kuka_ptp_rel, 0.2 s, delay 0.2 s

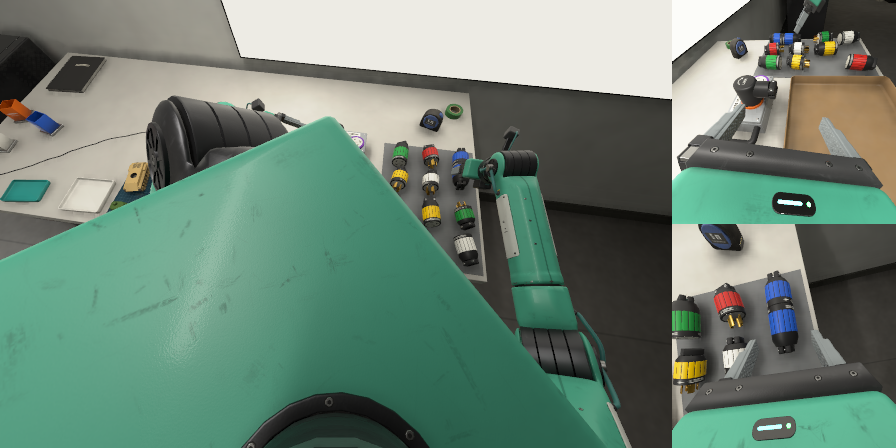R joints 48 -9 -60 62 -149 64 10, 655 220 78, 35 40 -85, 74 -67 -1, 78. L joints -36 14 61 111 98 -83 90, 263 541 123, 77 -45 -46, -59 -77 -23, 110. Torso joints 729. Camera 84 54 695, 21 35 -91, 85 -52 0

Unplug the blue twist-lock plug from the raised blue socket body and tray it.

R: PTP_REL {A1 2.21, A2 -1.51, A3 -4.15, A4 -5.70, A5 2.86, A6 -4.45, A7 0.56}
L: PTP_REL {A1 -0.01, A2 -0.02, A3 0.01, A4 -0.03, A5 0.02, A6 -0.01, A7 -0.06}
